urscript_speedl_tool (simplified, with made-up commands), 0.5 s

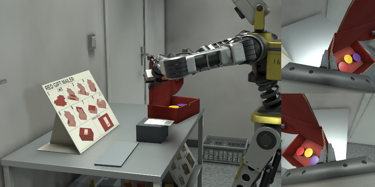R 192 361 2146, -75 66 -5, -7 -1 100, 2. L 45 361 1925, -25 66 71, 95 0 32, 2. Base. Camera 1355, 0 20 98, 100 2 0

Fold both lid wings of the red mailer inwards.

right: speedl(in_tool([0.008, -0.030, 0.004, -0.78, 0.00, 0.72]), a=5)
right: rq_move(255)
left: speedl(in_tool([0.007, 0.030, 0.004, 0.78, 0.00, -0.70]), a=5)
left: rq_move(255)
set_base([0.000, 0.000, 0.000])
